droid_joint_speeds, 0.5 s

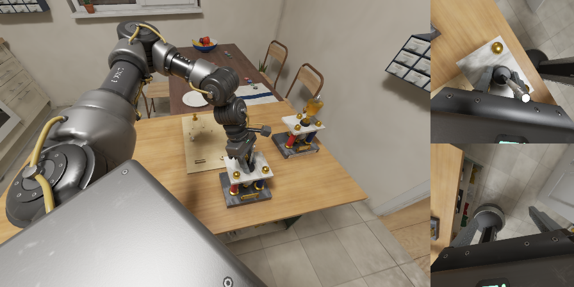R joints 127 40 -129 101 -72 25 145, 528 -352 265, 0 0 -100, 0 -100 0, 110. L joints 104 46 -112 128 -49 2 -93, 436 176 163, 5 -44 -90, -99 -13 1, 41. Torso joints 762. Base. Head 41 48. Camera 110 51 637, 51 44 -74, 65 -76 0

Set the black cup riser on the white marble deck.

[0.00, 0.00, 0.00, 0.00, 0.00, 0.00, 0.00, 0.00, -0.01, 0.00, 0.00, -0.01, 0.00, 0.00, -0.01, 0.49, 0.000, 0.000, 0.000, 0.000, 0.00, 0.00]
